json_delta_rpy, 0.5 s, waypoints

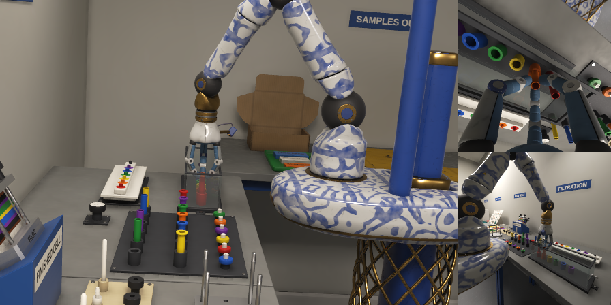R 404 -130 83, -1 0 -100, 0 100 0, 15, tips 0 -14 146, 14 9 146, -13 9 146. Base. Camera 450 1570 512, -7 -98 -21, -100 5 7

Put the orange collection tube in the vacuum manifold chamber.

{"arm": {"position": {"x": 0.4, "y": 0.0, "z": -0.1}, "grip": 0.19, "thumb": {"thumb_x": 0.0, "thumb_y": -6.4, "thumb_z": 0.4}, "index": {"index_x": 6.4, "index_y": 2.0, "index_z": 0.6}, "middle": {"middle_x": -5.2, "middle_y": 1.8, "middle_z": 0.8}}, "base": {"forward": -0.1, "left": 0.1, "turn_left": 0.0}}
